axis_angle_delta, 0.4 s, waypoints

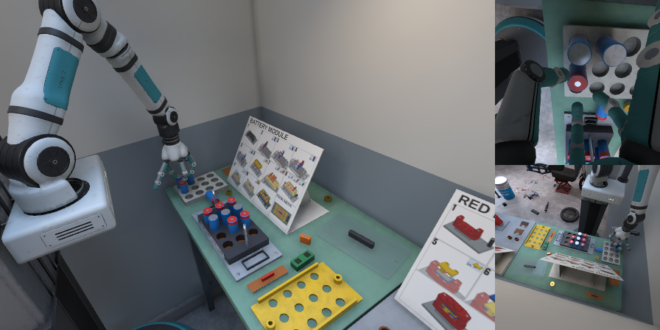R 408 262 98, 0 -1 -100, 67 -75 1, 45, tips 0 -30 146, 112 -36 130, 18 25 146, -18 25 146, -113 -37 129. Base. Camera 234 -721 656, 38 78 -49, 87 -48 -10

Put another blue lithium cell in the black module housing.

position: 0.1 0.0 -2.4; rotation: 0.70 0.39 0.60 0.8; gripper: 3.2; thumb: 0.0 0.7 0.0; index: 0.0 0.0 -0.1; middle: -0.4 -0.6 0.0; ring: 0.4 -0.6 0.0; little: -0.1 -0.1 -0.1
